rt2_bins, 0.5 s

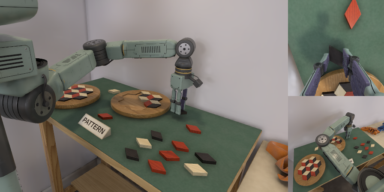R 714 -218 907, 0 0 -100, -99 16 0, 33. Base. Camera 21 -563 1270, 73 56 -38, 62 -79 3

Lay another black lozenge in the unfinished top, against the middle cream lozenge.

0 117 192 147 128 128 188 201 128 128 128
